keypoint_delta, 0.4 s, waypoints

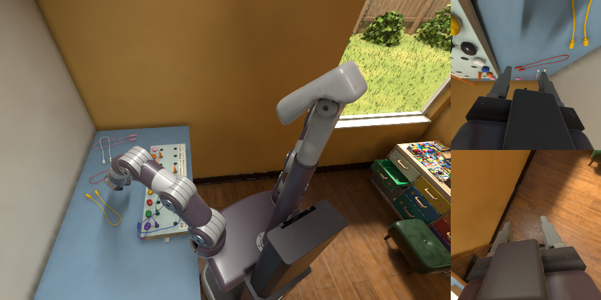R 500 784 844, 29 84 46, 71 13 -69, 60. L -473 914 677, -27 77 58, -96 -18 -21, 59. Base. Camera 1043, 3 70 71, 100 -5 0

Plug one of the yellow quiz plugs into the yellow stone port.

R500500500 L413545491456468481431450541 B500500500
